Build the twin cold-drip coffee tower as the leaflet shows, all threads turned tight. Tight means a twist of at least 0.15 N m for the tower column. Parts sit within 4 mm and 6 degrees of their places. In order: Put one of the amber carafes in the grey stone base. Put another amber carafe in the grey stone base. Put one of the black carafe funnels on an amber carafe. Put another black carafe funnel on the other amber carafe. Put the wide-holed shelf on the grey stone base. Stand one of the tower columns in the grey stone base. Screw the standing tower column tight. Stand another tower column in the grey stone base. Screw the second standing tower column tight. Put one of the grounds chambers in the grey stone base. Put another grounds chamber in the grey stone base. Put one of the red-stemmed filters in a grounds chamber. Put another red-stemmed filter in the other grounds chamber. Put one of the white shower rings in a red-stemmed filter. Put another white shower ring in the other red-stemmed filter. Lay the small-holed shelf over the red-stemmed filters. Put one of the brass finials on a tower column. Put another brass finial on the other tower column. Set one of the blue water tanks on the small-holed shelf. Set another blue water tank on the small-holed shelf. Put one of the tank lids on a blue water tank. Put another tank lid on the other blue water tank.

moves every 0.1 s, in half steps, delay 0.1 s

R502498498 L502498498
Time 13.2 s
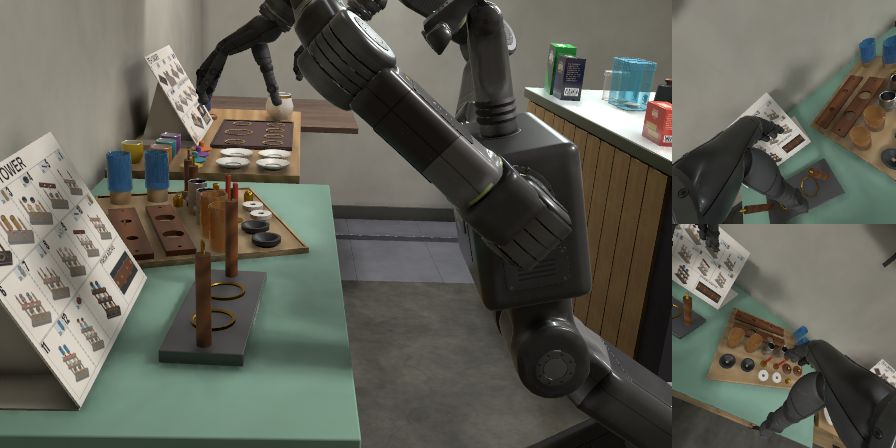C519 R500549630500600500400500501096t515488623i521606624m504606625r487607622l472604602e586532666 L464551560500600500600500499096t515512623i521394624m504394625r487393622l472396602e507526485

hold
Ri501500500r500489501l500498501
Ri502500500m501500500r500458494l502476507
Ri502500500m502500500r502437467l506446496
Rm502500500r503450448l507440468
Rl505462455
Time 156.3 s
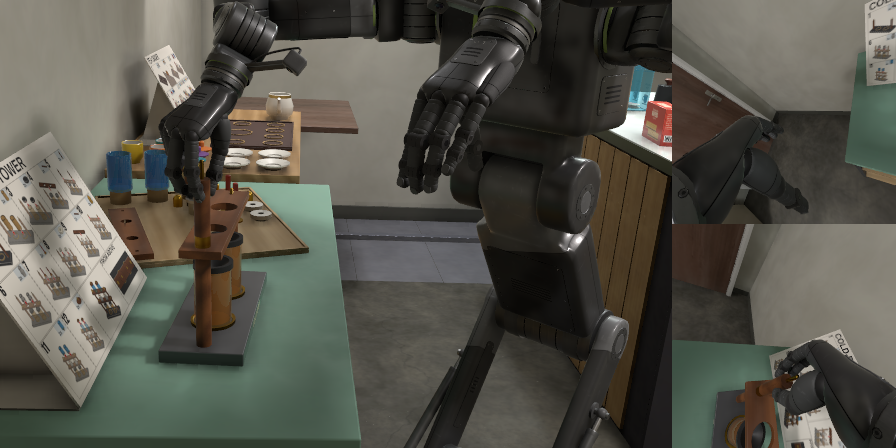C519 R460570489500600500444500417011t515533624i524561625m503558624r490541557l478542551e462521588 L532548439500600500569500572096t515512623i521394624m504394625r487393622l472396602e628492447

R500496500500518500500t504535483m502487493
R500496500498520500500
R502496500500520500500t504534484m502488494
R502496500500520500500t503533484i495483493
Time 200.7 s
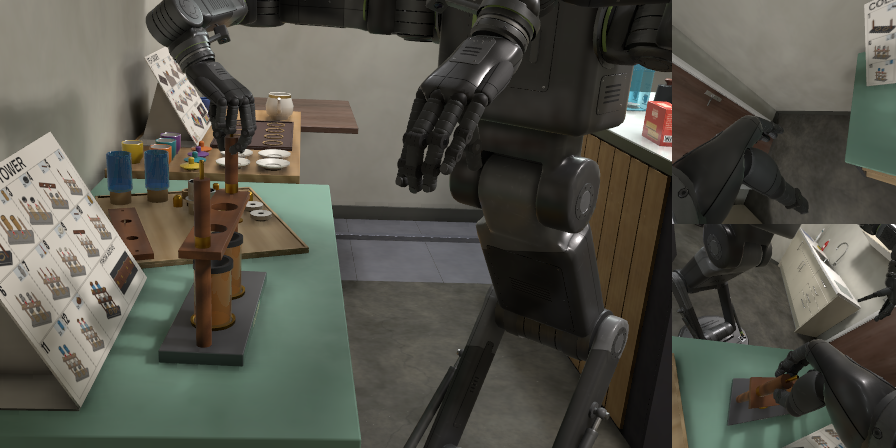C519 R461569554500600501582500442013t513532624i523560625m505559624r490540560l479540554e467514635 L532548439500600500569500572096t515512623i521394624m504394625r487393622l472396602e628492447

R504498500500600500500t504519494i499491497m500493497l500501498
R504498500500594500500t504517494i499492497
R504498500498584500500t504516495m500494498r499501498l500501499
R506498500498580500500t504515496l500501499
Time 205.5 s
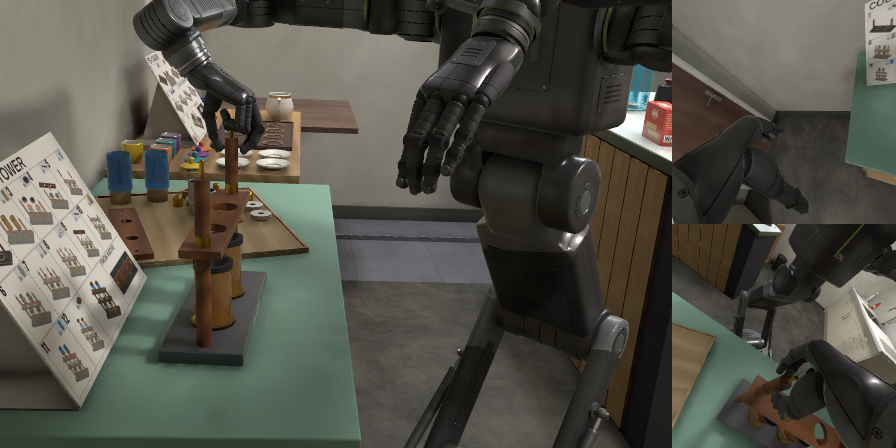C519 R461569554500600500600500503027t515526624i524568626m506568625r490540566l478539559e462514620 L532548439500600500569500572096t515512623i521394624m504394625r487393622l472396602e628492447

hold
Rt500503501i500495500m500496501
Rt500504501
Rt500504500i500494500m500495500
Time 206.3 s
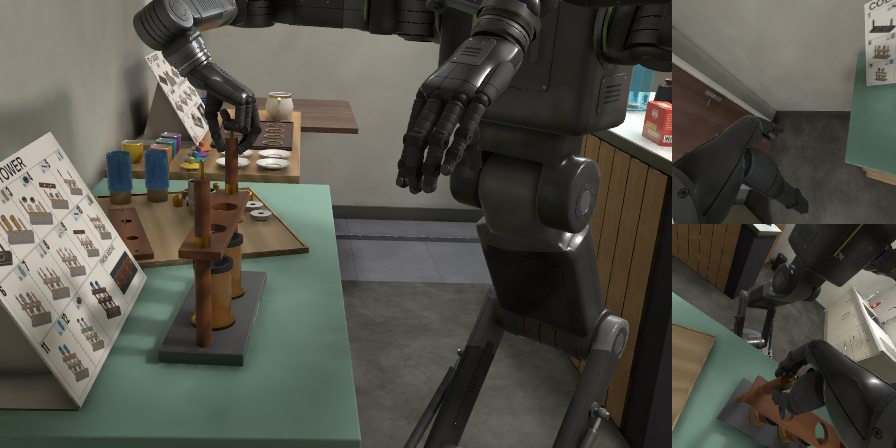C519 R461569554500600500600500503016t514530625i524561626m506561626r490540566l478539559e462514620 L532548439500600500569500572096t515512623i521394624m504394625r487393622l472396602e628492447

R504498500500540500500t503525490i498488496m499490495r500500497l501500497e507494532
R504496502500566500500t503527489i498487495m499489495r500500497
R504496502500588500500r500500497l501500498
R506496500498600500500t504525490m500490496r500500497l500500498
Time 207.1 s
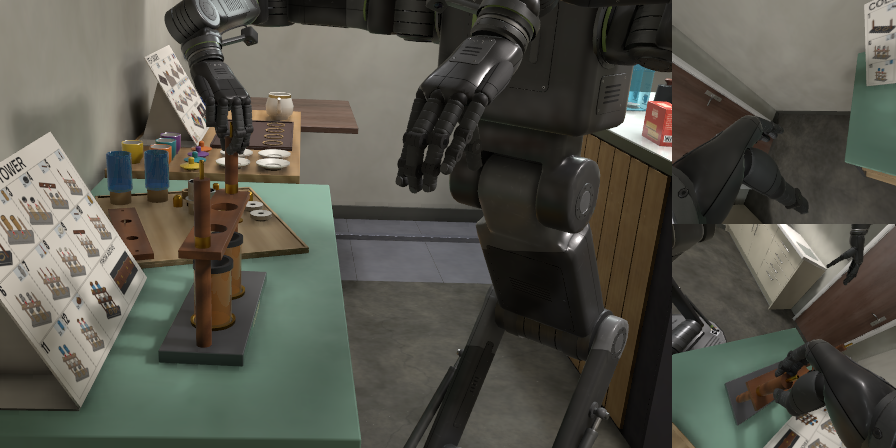C519 R461570554500600501553500415013t514532624i524561625m506560625r490540559l479539553e471514644 L532548439500600500569500573096t515512623i521394624m504394625r487393622l472396602e628492447

R504498500498584502500t504517494i498491496m500494497r500501498l500501499
R504498500498580502500t504515495i498492497r499501499l500501499
R504498500500578500500t504514496m500495498r499501499
R504496498500578500500t504518494i498490497m500492497r499501499l500501499
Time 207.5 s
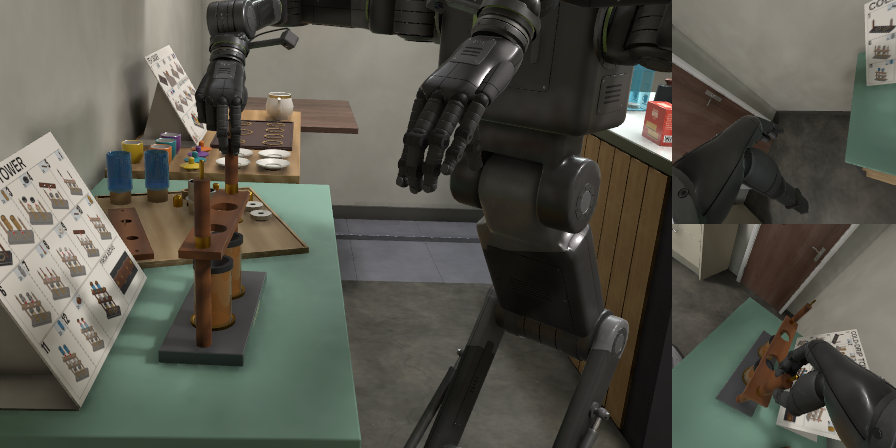C519 R461570554500600500491500400014t514532624i524561625m506561624r490541557l478541552e478515654 L532548439500600500569500573096t515512623i521394624m504394625r487393622l472396602e628492447

R504498498500580502500t504522492i498488496m500491496r500502499
R504498498500582502500
R504498498500588500500t504521492i498489496e467494455 Le502500500
R504498498502596500500
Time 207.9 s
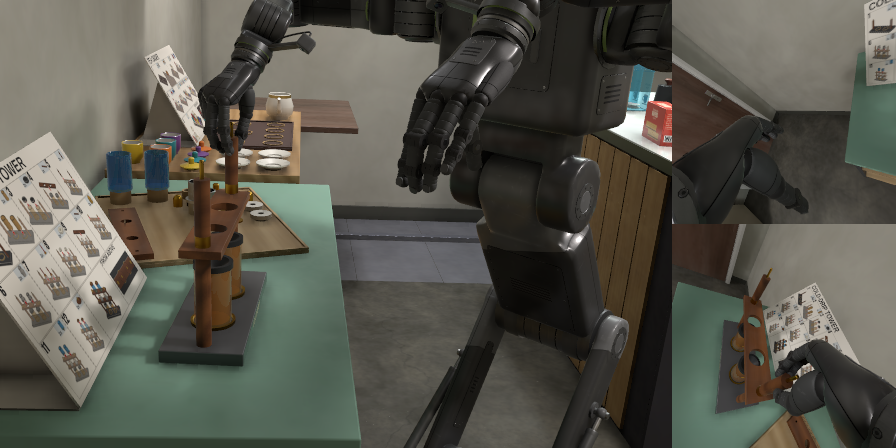C519 R461570554500600500437500422014t513532624i524561625m506561625r490543556l478542551e477515652 L532548439500600500569500572096t515512623i521394624m504394625r487393622l472396602e628492447

R502498498502600502500
R502498498502600502500e446492395
R502496500502602500500
R502496500502602500500
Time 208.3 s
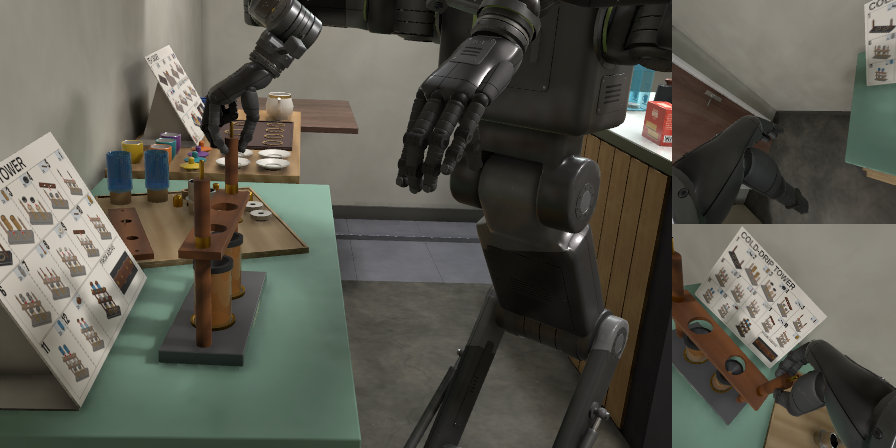C519 R461570554500600499401500483013t514533624i524561625m506561624r490543556l478542551e467513635 L532548439500600500569500572096t515512623i521394624m504394625r487393622l472396602e628492447

R502496500502580502500e476500414
R502496500502540502500
hold
hold
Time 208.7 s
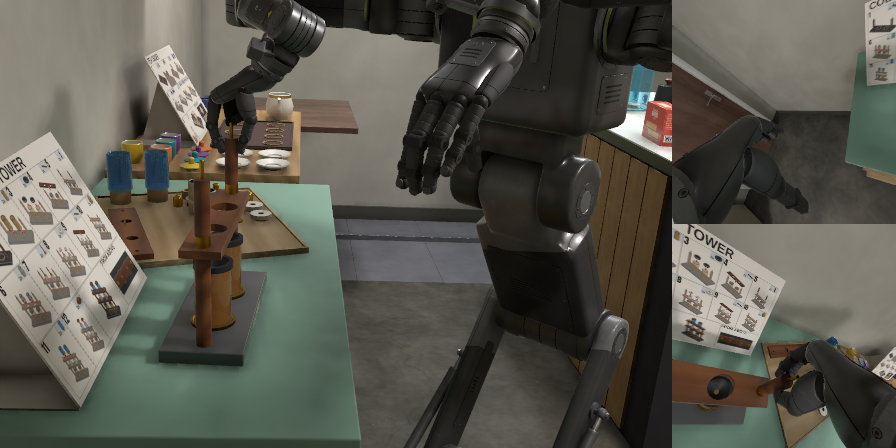C519 R461570554500600500407500537013t514533624i524561625m506561624r490543556l478542551e462513619 L532548439500600500569500572096t515512623i521394624m504394625r487393622l472396602e628492447

Rt505521492
Rt503511497i499494498m500495498
R502496500500498500500t499500500i500499500m500500501
R502496500500486500500t500499500i500501500m500501500
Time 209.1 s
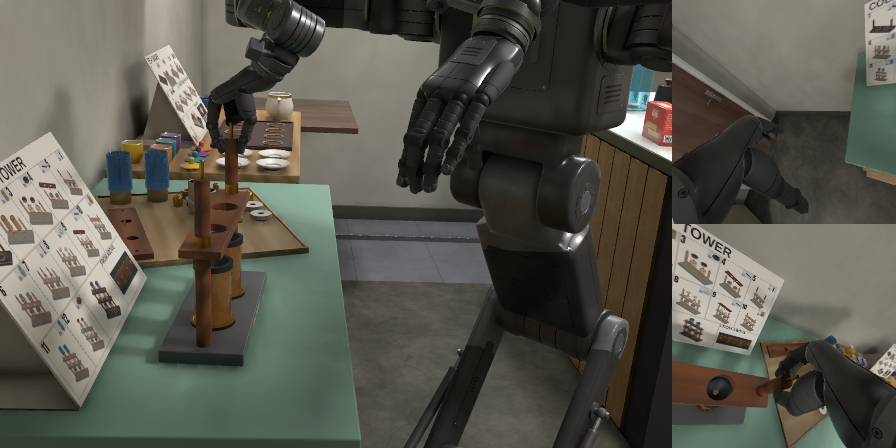C519 R461570554500600500407500537014t514532624i524561625m506561624r490543556l478542551e462513619 L532548439500600500569500573096t515512623i521394624m504394625r487393622l472396602e628492447

R502496500500468500500t500499500i500502500m500502500
R502498502500446500500t500499499i500502499m500502499
R502498502500420500500t500498500i500503500m500502500
R502498502500406500500t500496500i500503500m500504500
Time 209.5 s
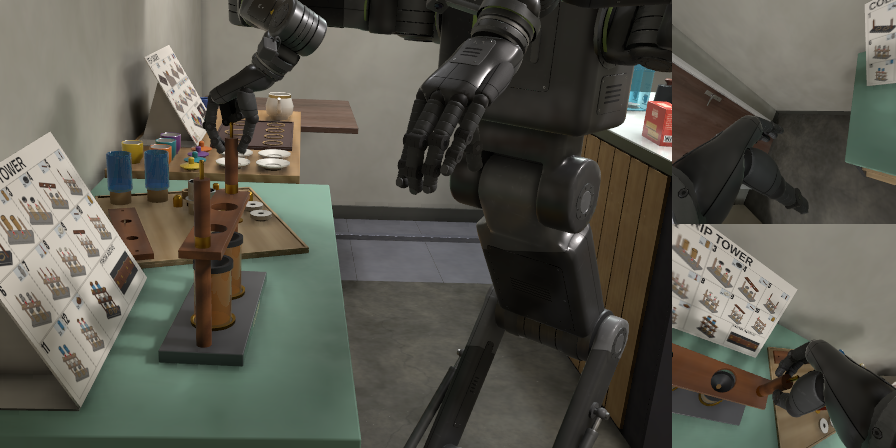C519 R461570554500600500401500515019t514530624i524563625m506564625r490543556l478542551e463513625 L532548439500600500569500572096t515512623i521394624m504394625r487393622l472396602e628492447

R502498502498400500500t500497500m500503500
R504498502498402500500i500502500r500498504l500499503
R502498502498406500500t501499500r500499503
R500498502498410500500r500498507l501498506
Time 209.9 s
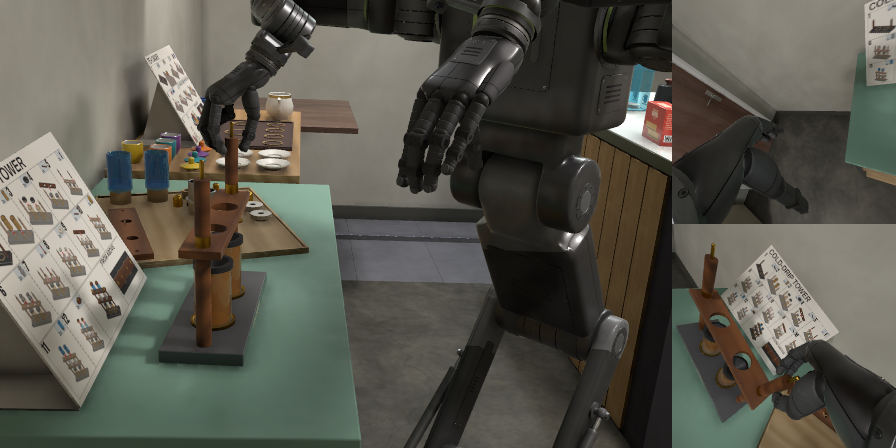C519 R461570554500600501416500446025t514526624i524566625m506567625r490543557l478542552e472514645 L532548439500600500569500573096t515512623i521394624m504394625r487393622l472396602e628492447

R500498500498416500500r500500504l500499503
R502498500498422498500r500500504l500500503
R502498500498424498500r500500502l500500502
R500498500498424500500r500500502
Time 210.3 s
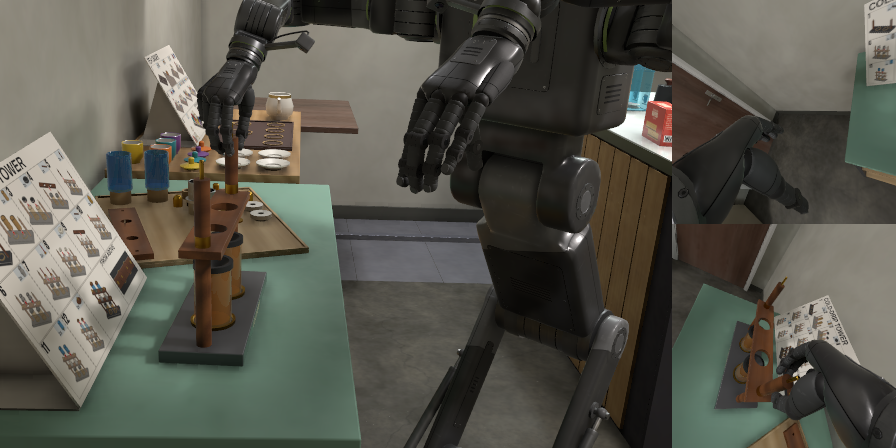C519 R462570554500600501464500407026t515526624i524567625m506567625r490541563l478540557e478515654 L532548439500600500569500572096t515512623i521394624m504394625r487393622l472396602e628492447

R500498500500422500500
R500498500500416500500r500499501l501500501
R502498498500410500500r500499501e467492453 Le500502500
R502498498500404500500
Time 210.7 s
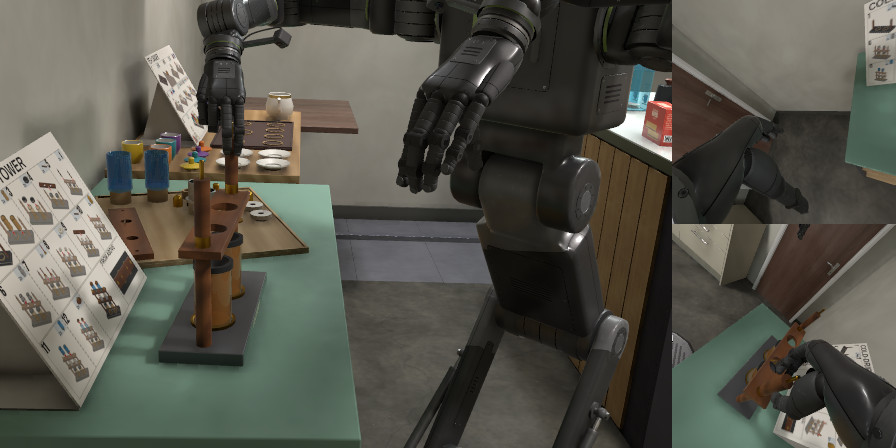C519 R461570554500600500522500402026t515526624i524567625m506567625r490541565l478540558e475515650 L532548439500600500569500572096t515512623i521394624m504394625r487393622l472396602e628492447

R502496498500402500500r500500501l500499501
R504500500500400500500
R502498500500398500500
R504498500500398500500e466494413
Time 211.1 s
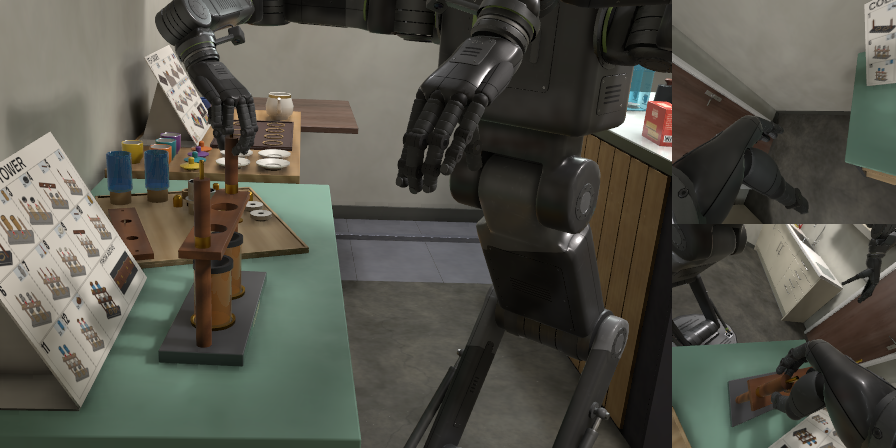C519 R461570554500600500581500441026t515526624i524567625m506567625r490540566l479539560e467514636 L532548439500600500569500572096t515512623i521394624m504394625r487393622l472396602e628493447

R504498500502404500500
R502498500502436500500
hold
R502498504
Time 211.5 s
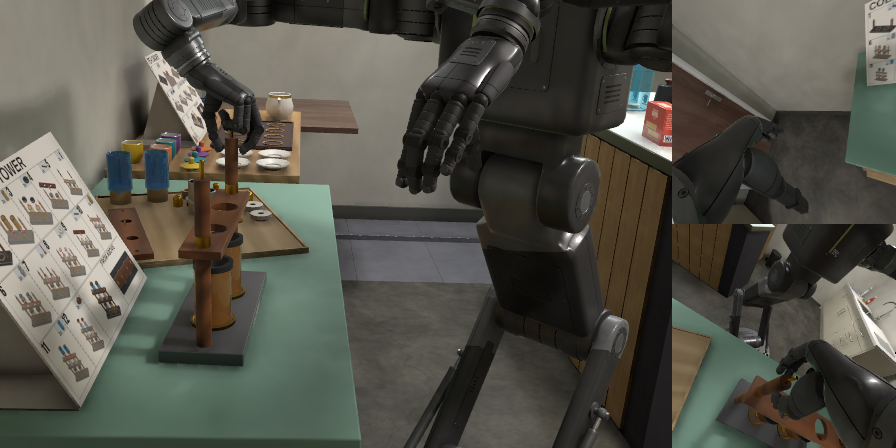C519 R461570553501600500600499501026t515526624i524567625m506567625r490541566l478539560e462513620 L532548439500600500569500572096t515512623i521394624m504394625r487393622l472396602e628492447

R502498504500500502500
R502498502t500501500i500499500m500499500
Rt500504500i500496500m500496500
hold
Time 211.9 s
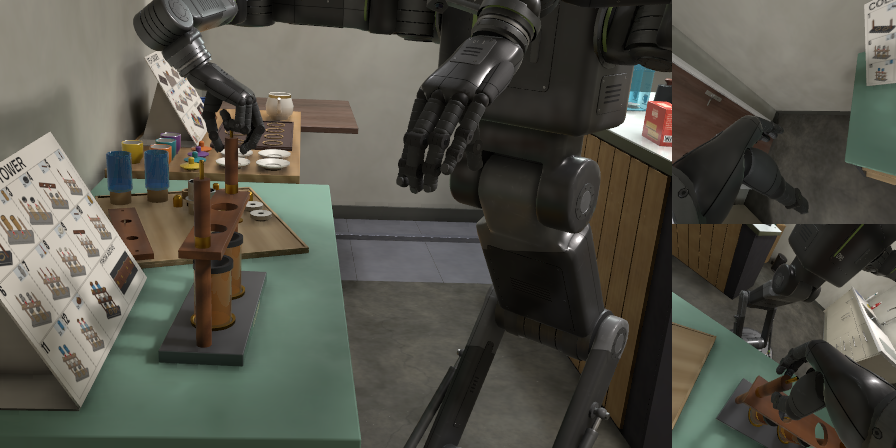C519 R461570554500600500600500503026t515526624i524567625m506567625r490541566l478539560e462513620 L532548439500600500569500573096t515512623i521394624m504394625r487393622l472396602e628492447

Rt500503500i500496500m500496500
Rt500498500i500496500m500496500
R502498502500502500500t501507498i499497499m500498499r500500499l500500499
R502498502500504500500t502520494i498492497m499493497r500500497l501501498
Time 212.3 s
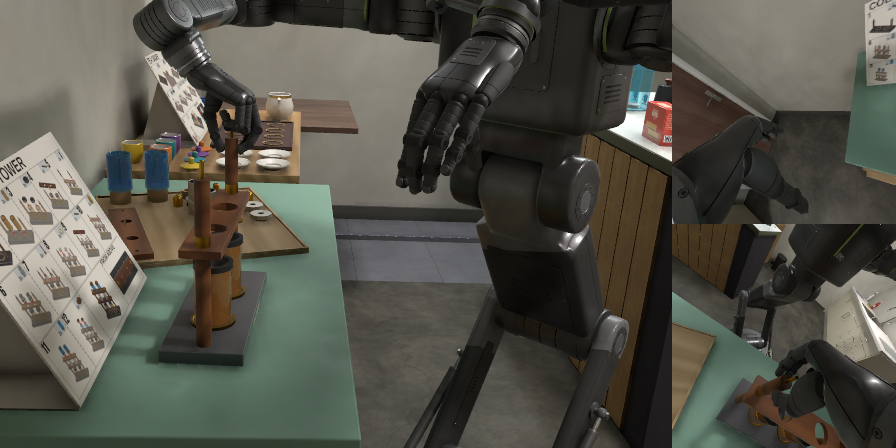C519 R461570554500600500600500503019t515528624i524562625m506562625r490541566l478539560e462513620 L532548439500600500569500572096t515512623i521394624m504394625r487393622l472396602e628493447

R502498500500518500500t504534486i497485494m499486493l501500497
R504498500500538500500t505536484i497483493m499484492r500500497l501501497
R504498502500564500500i497482493r500500497
R506498502500586500500r500500497l500500498e523498574
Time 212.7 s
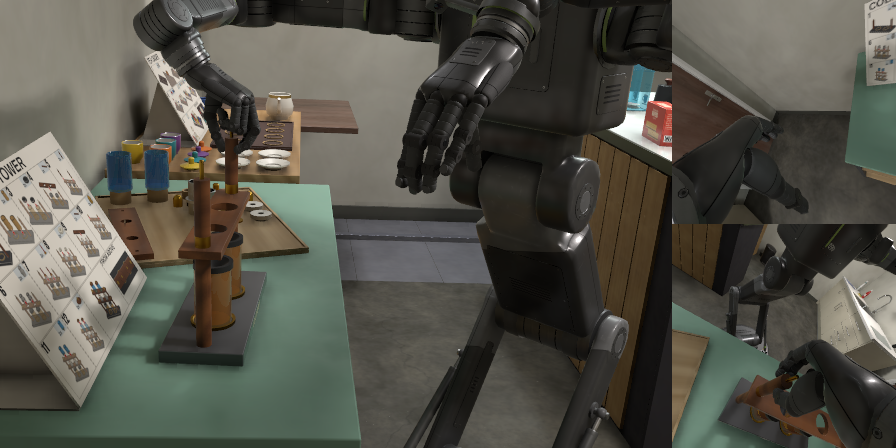C519 R461570554500600500599500488013t515532623i523561625m506560624r490540563l479539557e463513624 L532548439500600500569500572096t515512623i521394624m504394625r487393622l472396602e628493447

R506498500500598500500t504533485i498482493m500485493r500500497l500500498
R504498500500602500500t504531486i499483494m500486494r500500497l500500498
R504498500500602500500t504529487i499485494m500487494l500501498
R504498500500600500500t504526489i498487495m499488494r500501497l500501498
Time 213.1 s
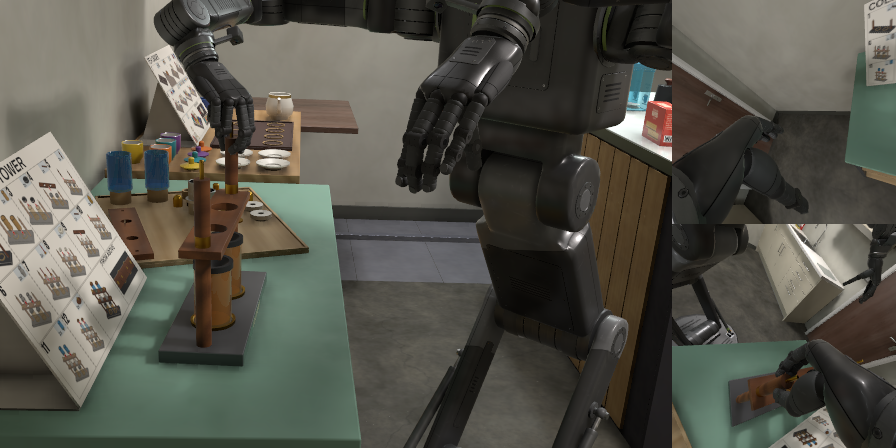C519 R461570554500600500569500428013t514532624i524560625m506560624r490540559l479540554e469514640 L532548439500600500569500572096t515512623i521394624m504394625r487393622l472396602e628492447

R504498500500592500500t504523491i497490496m499490495l500501498
R504498500500584502500t504521493i497491497m500491496
R504498500500580502500t504519493r499501499l500501499
R504498500498580502500
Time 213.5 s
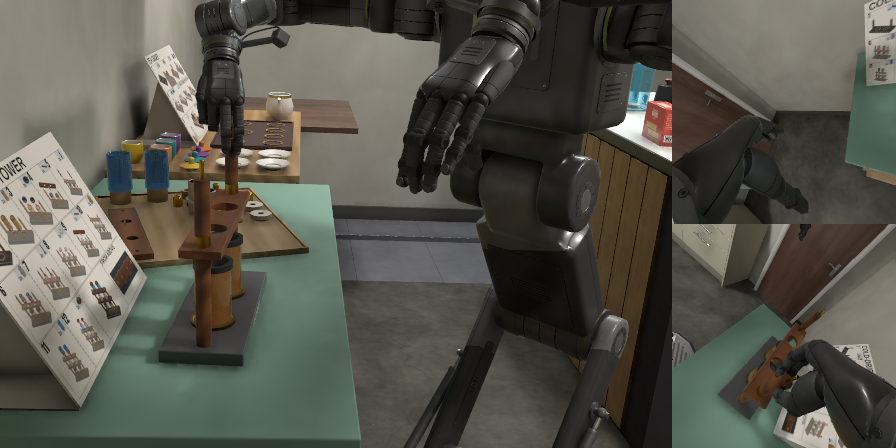C519 R461570554500600501507501400013t514532624i523561625m506560624r490541557l478541552e476514652 L532548439500600500569500573096t515512623i521394624m504394625r487393622l472396602e628492447

R504498500500578500500t504519494m500491497r500502499
R504498500500578500500t504521493i498489496m499490496
R504498500500582502500t504522492i498488496
R504500498502588502500
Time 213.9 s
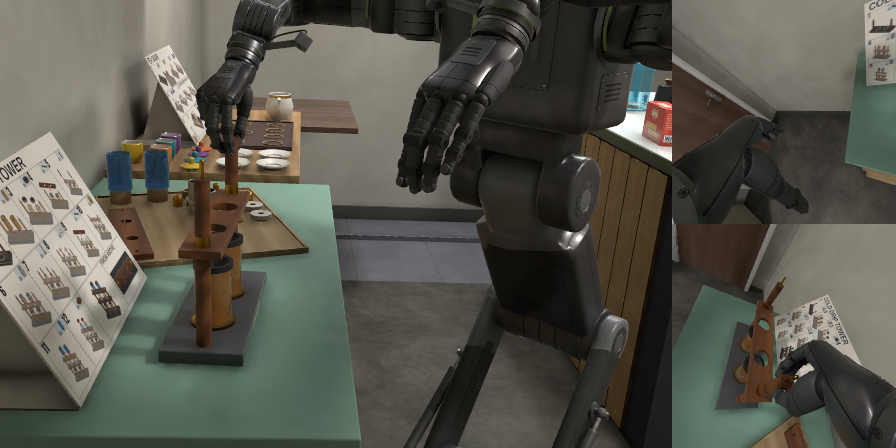C519 R461570554501600500451500413014t514532624i523561625m506561625r490543556l478542551e478514654 L532548439500600500569500572096t515512623i521394624m504394625r487393622l472396602e628492447

R502500498502594500500t504520493e455492431 Le500502500
R502498500500600500500
R502498500502602502500
R502498498502600500500e452494385
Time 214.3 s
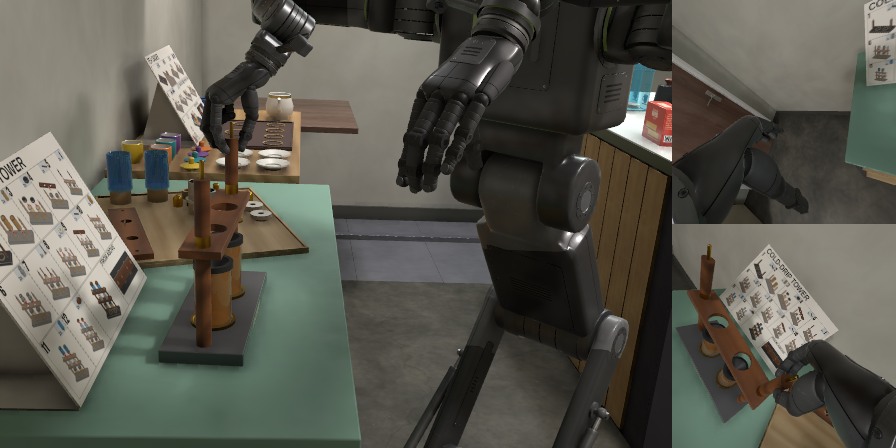C519 R461570554501600499407500464013t514532624i523561625m505560624r490543556l478542551e470513641 L532548439500600500569500572096t515512623i521394624m504394625r487393622l472396602e628492447

R502498500502600500500
R502498500504582502500
R502498500504544502500
hold
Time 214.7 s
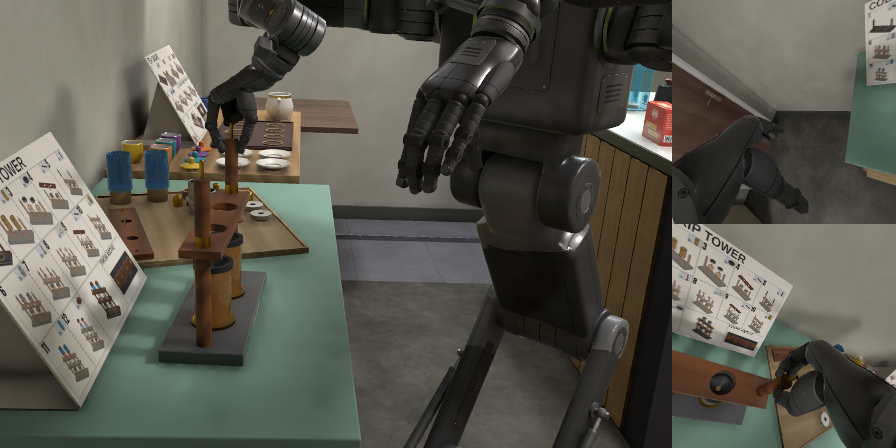C519 R461570554500600499405500532013t514532624i523561625m505560624r490543556l478542551e462513620 L532548439500600500569500573096t515512623i521394624m504394625r487393622l472396602e628492447

Rt503520493i499489496m500492496
hold
Rt502511497i499494498m500495498
R502498500500498500500t500501500i499500500m500499500
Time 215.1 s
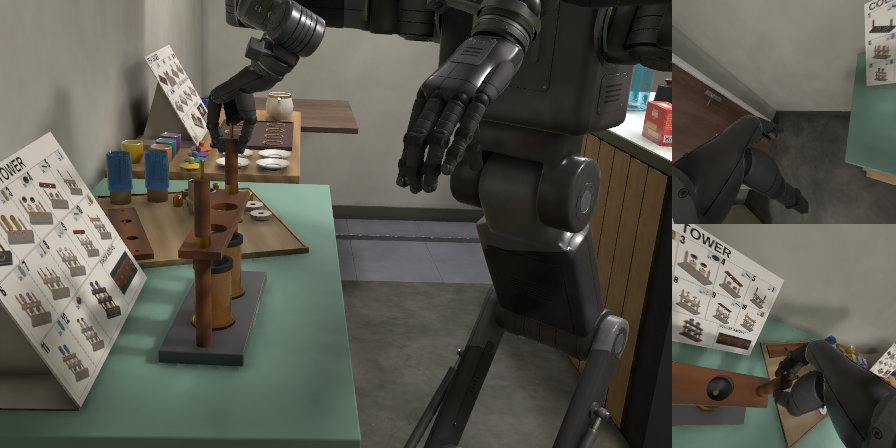C519 R461570554500600500407500537013t514532624i524561625m505560624r490543556l478542551e461513618 L532548439500600500569500573096t515512623i521394624m504394625r487393622l472396602e628492447

R502498500500488500500t500499500i499501500m500501500
R502498500500470500500t500499500i499502500m500502500e504492526
R502498502500448500500t500498500i500502500m500502500
R502498502500422500500t500498500i500502500m500502500
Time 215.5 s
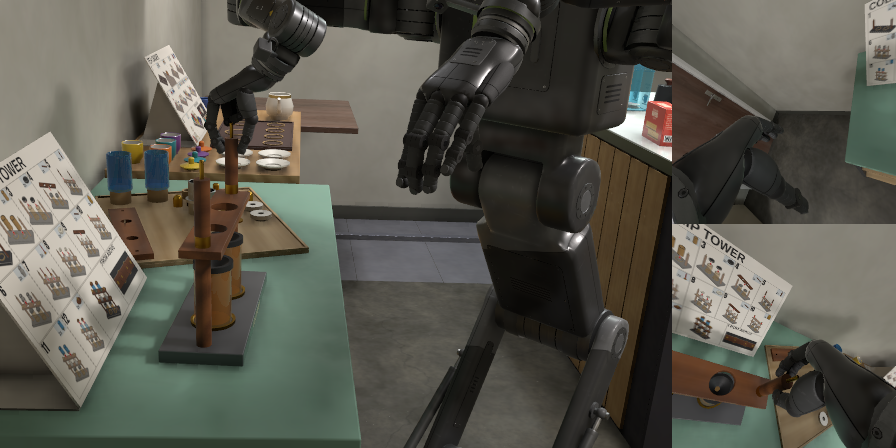C519 R461570554500600500403500522018t514530624i523563625m505563625r490543556l478542551e462513621 L532548439500600500569500572096t515512623i521394624m504394625r487393622l472396602e628493447

R504498502500406500500t500496500i500503500m500503500
R502498502498400500500
R502498502498402500500t500498500i500502500m500502500r500499502l500499501
R502498502498404500500m500502500r500498504l501498503
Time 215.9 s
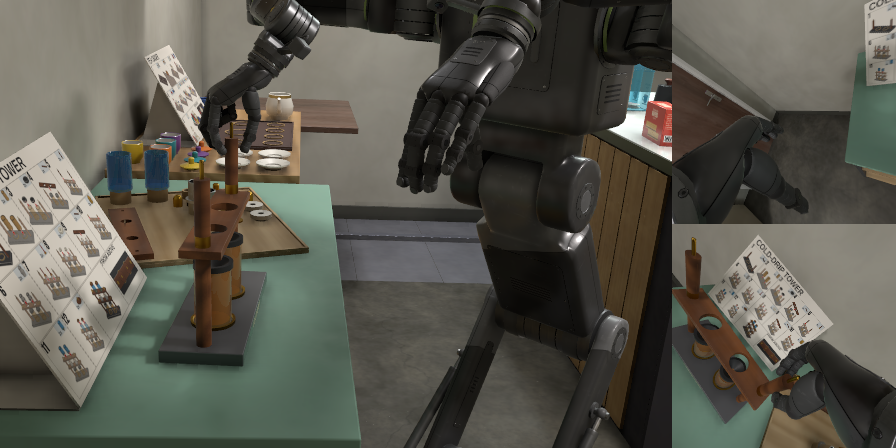C519 R461570554500600501411500455025t514526624i523566625m505566625r490543556l478542551e469514640 L532548439500600500569500573096t515512623i521394624m504394625r487393622l472396602e628493447

R500496502498410500500t501500500i500501500m501502500r500497505l501497504
R500496500498416500500r500499506l501499505
R500496498498422500500
R500498500498424498500r500500504l500500503
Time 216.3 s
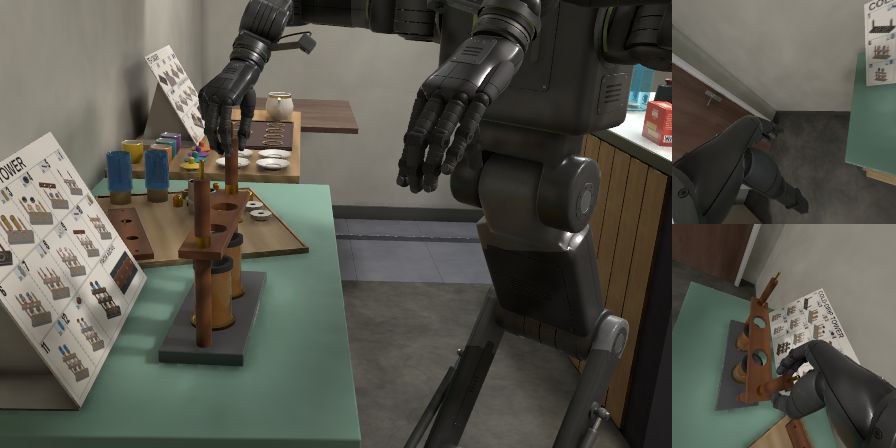C519 R462570554499600501456500410026t515526624i523567625m506568625r490541562l479539556e477515653 L532548439500600500569500572096t515512623i521394624m504394625r487393622l472396602e628493447

R500498500500422498500
R500498500500422500500l500500502
R500498498498418500500r500500501
R502498500500412500500e469494457 Le500502500
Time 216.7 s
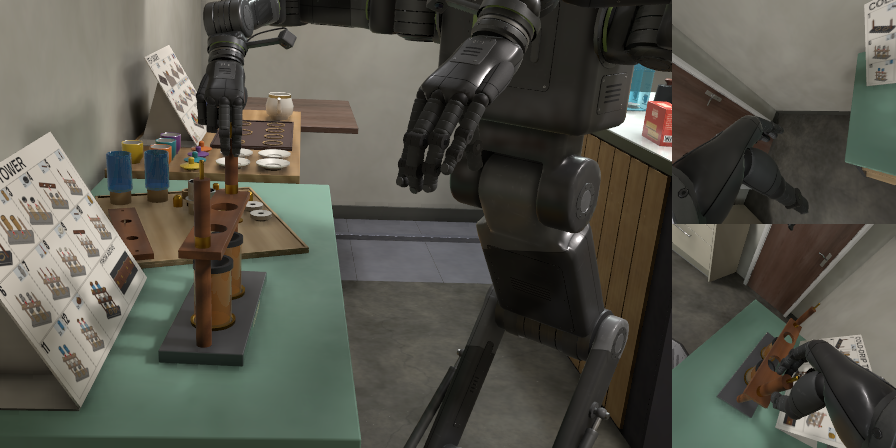C519 R461570554500600501512501401027t515526624i523567625m506568625r491540565l479539559e477515652 L532548439500600500569500572096t515512623i521394624m504394625r487393622l472396602e628493447

R502498500500406500500
R502496498500402500500
R504498498500400500500
R504498500500398500500e462494417
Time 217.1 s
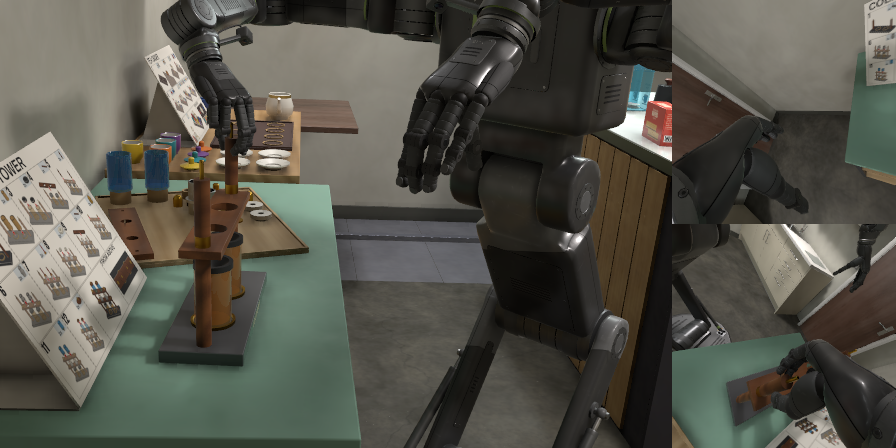C519 R461570554500600500574500432027t515526624i523567625m506568625r491540566l479539559e469514641 L532548439500600500569500572096t515512623i521394624m504394625r487393622l472396602e628493447

R502498500500400500500
R502498500502402500500
R504500502502432500500e483496442
hold
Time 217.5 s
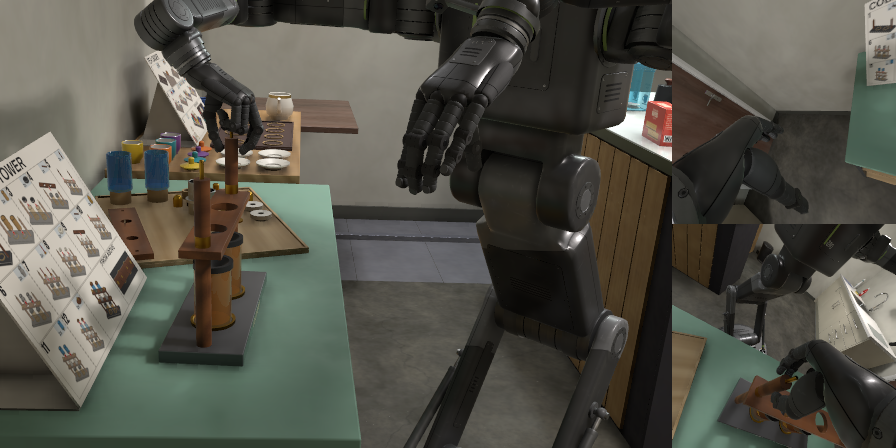C519 R461570553501600499600499497027t515526624i523567625m506568625r491540566l479539559e463513623 L532548439500600500569500573096t515512623i521394624m504394625r487393622l472396602e628492447

R502498504
hold
hold
hold
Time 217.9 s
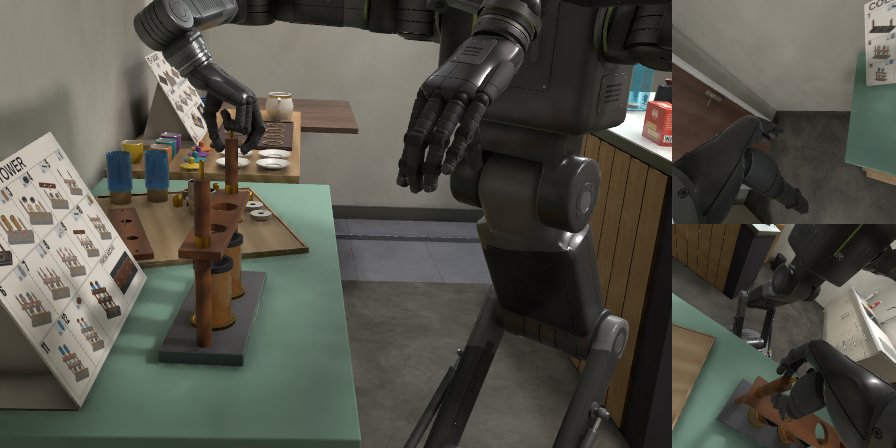C519 R461570554501600500600499502027t515526624i523567625m506568625r491540566l479539559e462512620 L532548439500600500569500572096t515512623i521394624m504394625r487393622l472396602e628493447

hold
R502500500
hold
hold
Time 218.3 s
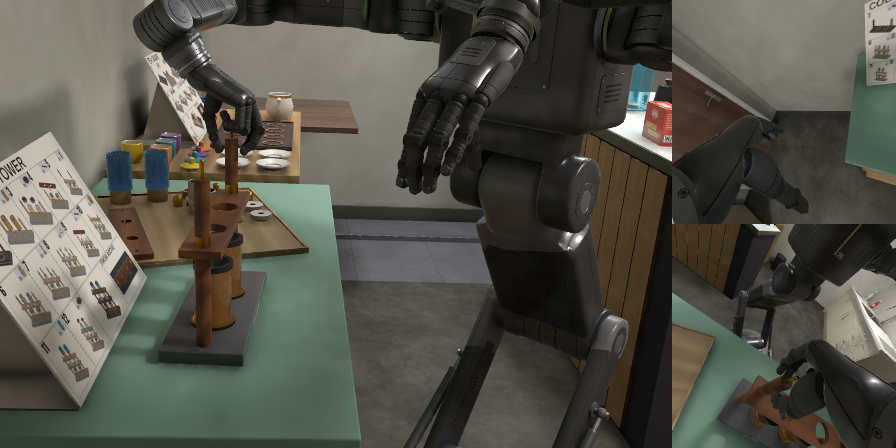C519 R461570554501600500600499502027t515526624i523567625m506568625r491540566l479539559e462512620 L532548439500600500569500572096t515512623i521394624m504394625r487393622l472396602e628493447

hold
Rt500504500i501496500m500496500
Ri501495500
Rt500504500i500495500m500496500
Rt500499500i500496500m500496500
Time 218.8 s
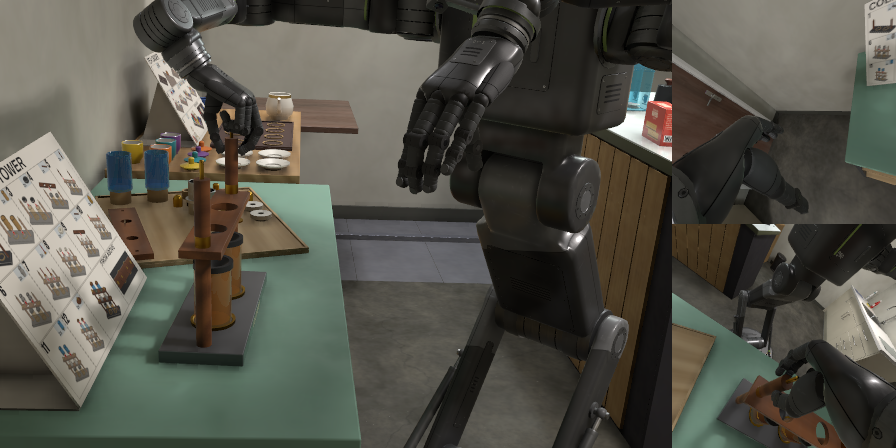C519 R461570554500600500600500502020t515529624i524563625m506564625r491540566l479539559e462513620 L532548439500600500569500572096t515512623i521394624m504394625r487393622l472396602e628493447

Rt500503500i499498500m500499500
R502498500500504500500t501516495i499493497m500495497r500500498l500500499
R502498500500520500500t503530488i498487494m499489494r500500497l500500497
R502498500500540500500t504536483i497483493m499485493l501500497
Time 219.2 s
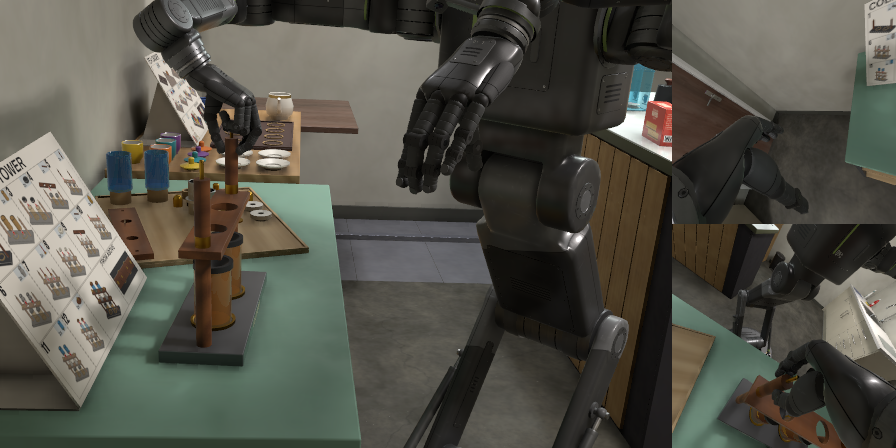C519 R461570554500600500600500499015t515531624i524561625m506561624r491540565l479539559e462513620 L532548439500600500569500572096t515512623i521394624m504394625r487393622l472396602e628493447

R504496500500566502500t505534484i497483493r500500497
R506496500500588502500t505534484i497482493m500485494r499500497l501501498
R504496500498600500500t504527488i498485494m500488495l500500498
R504496502498600500500t504525490i497487496m499490496r500500497l500500498
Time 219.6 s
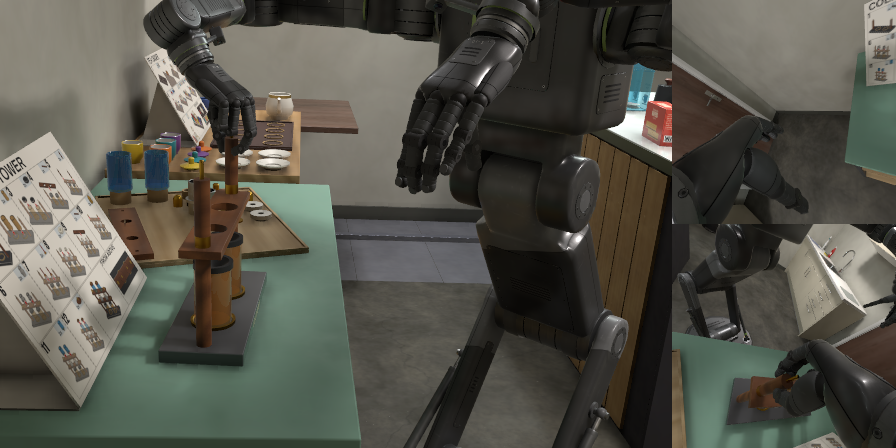C519 R461570554500600500585500448013t514532624i524560625m507561624r490540561l479540555e465514632 L532548439500600500569500572096t515512623i521394624m504394625r487393622l472396602e628493447

R504498502500600500500l500500498
R504498500500600500500r500501497l500501498
R504498498500592500500t504522492i498488495m500491496l500501498
R504498498500584502500t504520493i498489496m501492497l500501498
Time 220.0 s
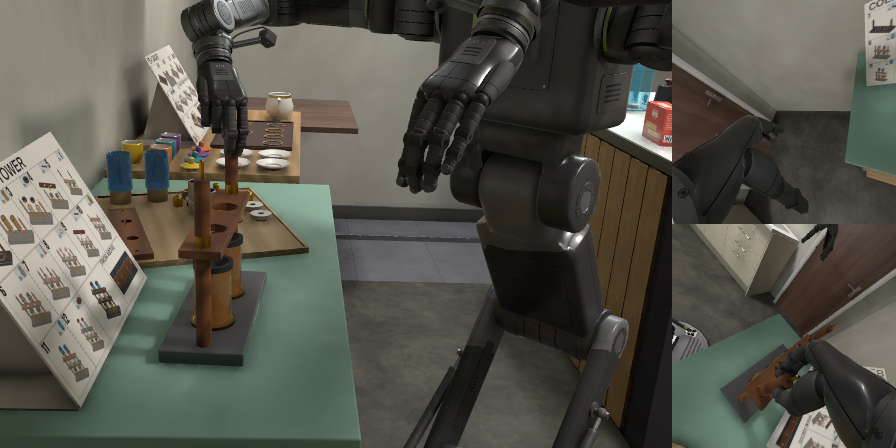C519 R461570554500600500528500404013t514532624i523560625m505560624r490541558l479540553e473514648 L532548439500600500569500573096t515512623i521394624m504394625r487393622l472396602e628493447

R502498500500578502500t504519493i499490496m501493497r500501499
R502498500500578500500t504518494l500501499
R504498500500578500500t503518494r500501499
R504498500500580502500t503520493r499501499
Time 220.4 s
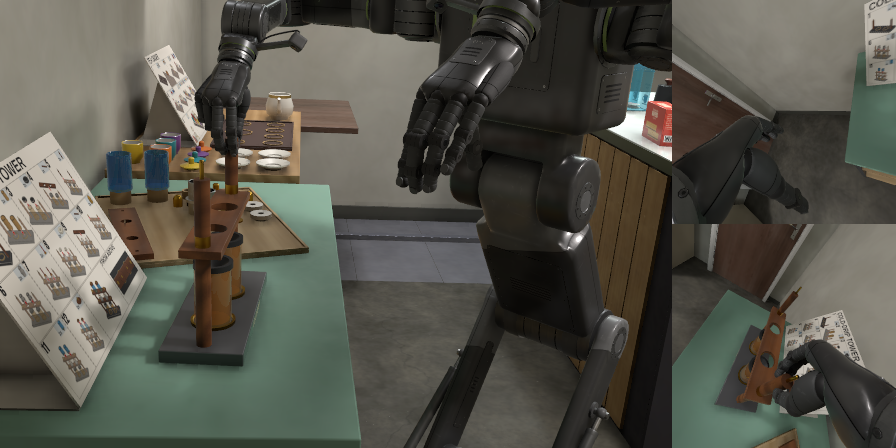C519 R461570554501600500470500405014t514532624i524560625m507561624r490542557l478541551e478515654 L532548439500600500569500573096t515512623i521394624m504394625r487393622l472396602e628493447

R504498500500584502500t504521492i497490496m499491496
R504498498502588500500t505522492i497489496m499490496e465494453 Le500502500
R502498498502596500500t505523491i497488495r500501500
R502496500502600500500t505525490i498486495m500489495
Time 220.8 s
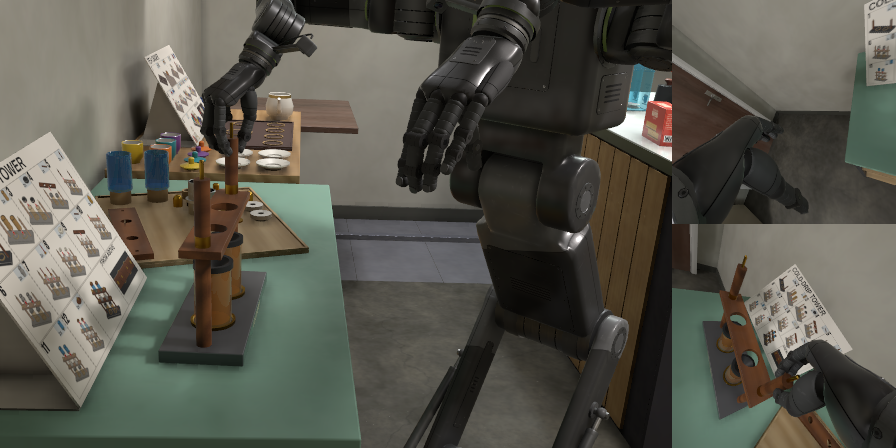C519 R461570554501600499419500441014t514532624i524560625m506561624r489542556l478542551e475514649 L532548439500600500569500572096t515512623i521394624m504394625r487393622l472396602e628493447

R502498500502600500500e448488395 Le500502500
R502498500504602502500m499488495
R502496500504600502500
R502496500504578500500
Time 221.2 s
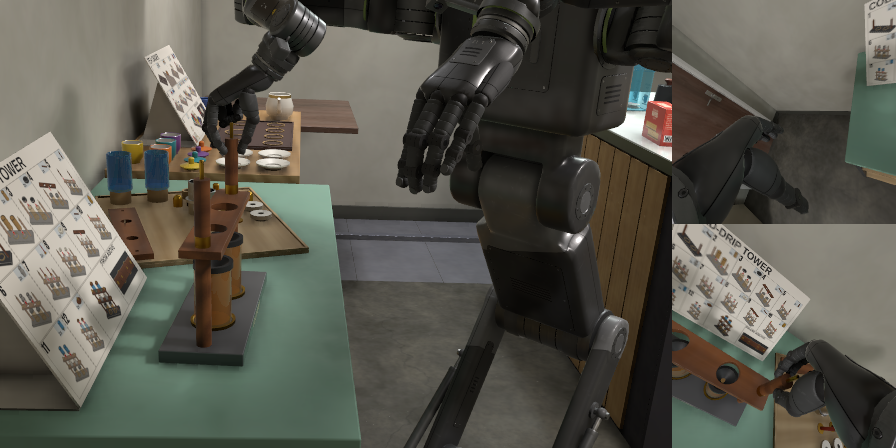C519 R461570554500600499401500512013t514532624i525560625m506561624r490543556l478542551e464512629 L532548439500600500569500573096t515512623i521394624m504394625r487393622l472396602e628493447

R502496500502538500500t505524491i497488496m500490496
R502496502502512500500t505523492m500491496
hold
Rt504520493i497489496m500492497
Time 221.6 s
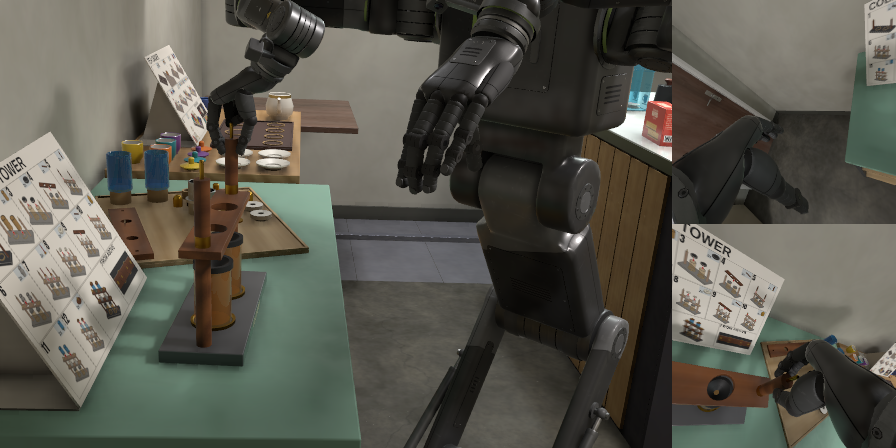C519 R461570554500600500407500538013t515532624i525560625m506560624r490543556l478542551e462513619 L532548439500600500569500572096t515512623i521394624m504394625r487393622l472396602e628493447

Rt504519494m500493497
Rt504517494i497490496
R502496502t504516494m500494497
Rt503516495i498491497
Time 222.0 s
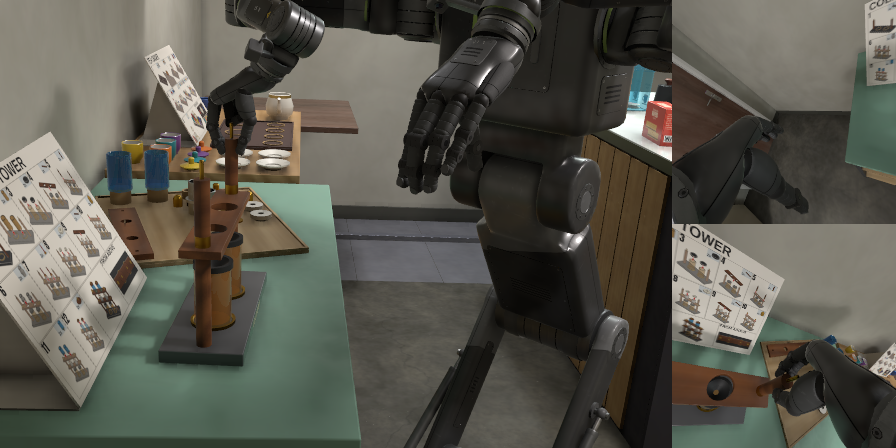C519 R461570554500600500407500538014t515532624i523561625m506561624r490543556l478542551e461513618 L532548439500600500569500573096t515512623i521394624m504394625r487393622l472396602e628493447

Rt503519493i498489496m500493497
Rt503523491i498486495m500491496
Rt503524491
Rt502518494i498489496m500493497
R502494502500498500500t501506498i499497499m500498499
R502494502500492500500t500499500i500501500m500501500
R502496502500478500500t500499500i500501500m500502500
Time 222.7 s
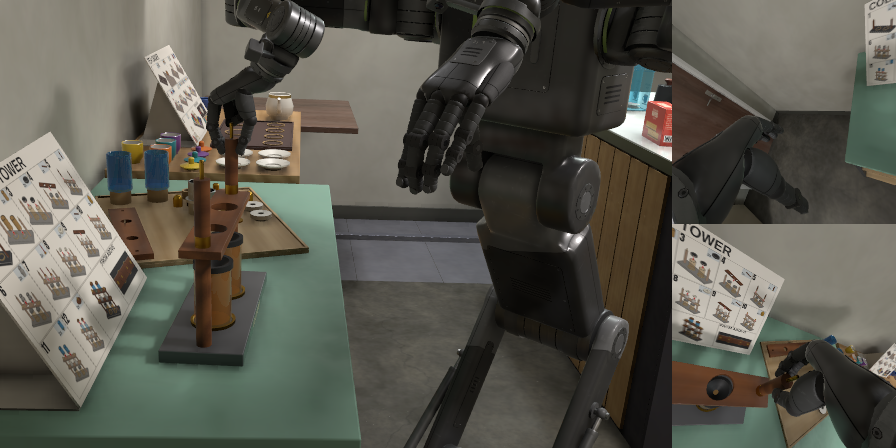C519 R461570554500600500407500537014t516532624i524561625m506560624r490543556l478542551e462513619 L532548439500600500569500572096t515512623i521394624m504394625r487393622l472396602e628493447

R502496502500460500500t500498500i500502500m500502500e507494538
R502498502498434500500t500498500i500502500m500502500
R502498500498410500500t500497500i499504500m500503500
R502498502500402500500
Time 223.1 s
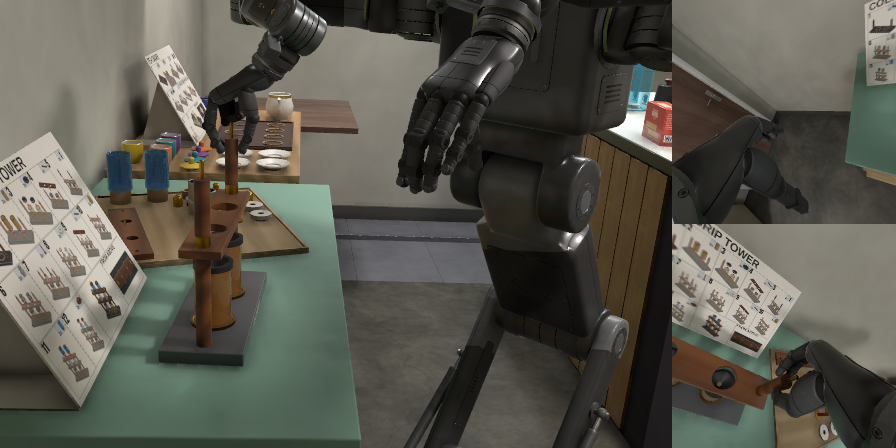C519 R461570554500600500400500507020t516529624i524564625m506563624r490543556l478542551e464512627 L532548439500600500569500572096t515512623i521394624m504394625r487393622l472396602e628493447

R502498502500400500500t500498500i500502500m500502500r500500503l500500502
R502498502498404500500i501501500m500502501r500498506l500499504
R502498502498408500500r500499504
R502498500498414500500m501502501r500498505l501498505
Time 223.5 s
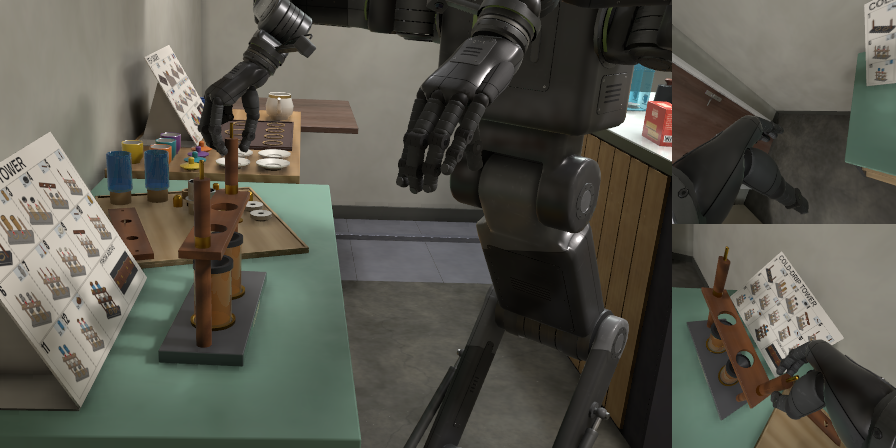C519 R461570554500600501421501439025t516527624i523567625m506566624r490542559l478541553e473514647 L532548439500600500569500572096t515512623i521394624m504394625r487393622l472396602e628493447

R500498500498420500500
R500498500498422498500r500498503l500500502
R500498500498424498500r500500502l500500502
R500498500498424500500r500500502
